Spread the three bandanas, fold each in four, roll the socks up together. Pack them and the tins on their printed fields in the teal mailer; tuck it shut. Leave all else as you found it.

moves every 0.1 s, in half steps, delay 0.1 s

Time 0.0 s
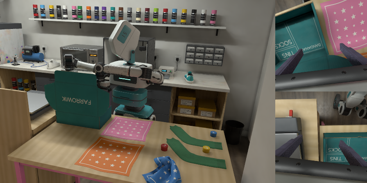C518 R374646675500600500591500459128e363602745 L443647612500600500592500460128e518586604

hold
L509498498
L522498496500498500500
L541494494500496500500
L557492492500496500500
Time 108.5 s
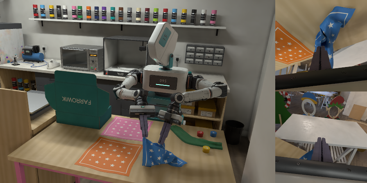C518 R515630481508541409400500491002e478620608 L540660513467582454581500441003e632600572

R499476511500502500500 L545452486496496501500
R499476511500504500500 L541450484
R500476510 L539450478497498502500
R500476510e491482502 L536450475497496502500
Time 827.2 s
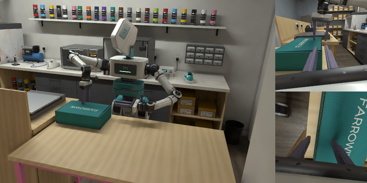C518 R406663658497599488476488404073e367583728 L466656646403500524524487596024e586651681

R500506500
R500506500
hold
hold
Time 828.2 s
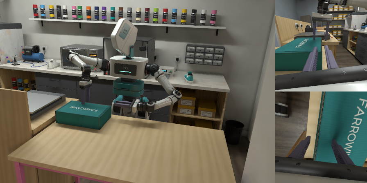C518 R406662658498599488476488404073e366583728 L466656646403500524524487596024e586651681

R500474503e505480506
R501468504e505480506
R502468506
R501476504
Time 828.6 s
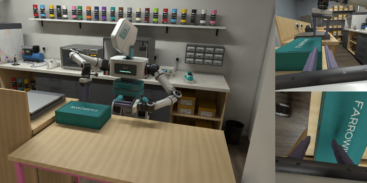C518 R407656659498599488476488404073e367580729 L466656646403500524524487596024e586651681

R501484502 L500500500
R501490502
hold
R500500500
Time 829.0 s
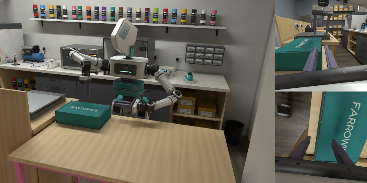C518 R407653660498599488476488404073e367579730 L466656646403500524524487596024e586651681

hold
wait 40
R501494504 L507492502
R500486510500500500503 L511482504500500500512
R502476516 L518470507
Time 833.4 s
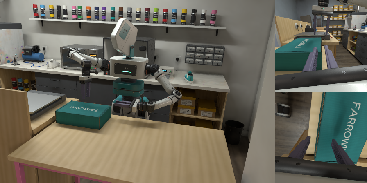C518 R407652660498599488476488404073e367579730 L467655646403500524524487596024e587651681

R503468520 L524460509500500500522
R503462528 L531452511
R505460529 L534446512500500500533
R503458530 L535444513
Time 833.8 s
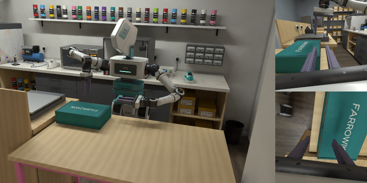C518 R407646664498599488476488404076e366577734 L472647648403500524524487596041e593646683

R503458530 L535444513498500501511
R505456529501500502503 L534444514
R505458529 L533446513501500502511
R503462528e501484522 L531450511e527464512
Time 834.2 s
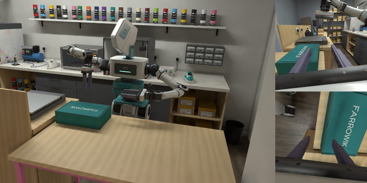C518 R408636671497599488476488404076e365574739 L480635651403501524524488596068e600639686

R503468523e500484520 L526458511
R502476519 L519466508
R501484512 L514478505
R501492504 L507488502
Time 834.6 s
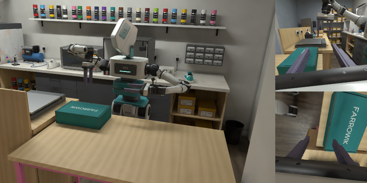C518 R409629676497599488476488404079e365571743 L485625653403500524523487596079e606632688

hold
R500500500 L500500500
hold
hold
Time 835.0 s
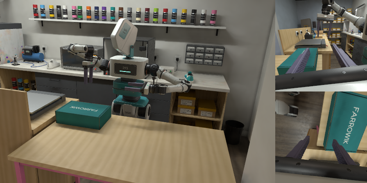C518 R409628677497599488476488404079e365571743 L486623654403500524524487596079e606631689

hold
hold
hold
hold
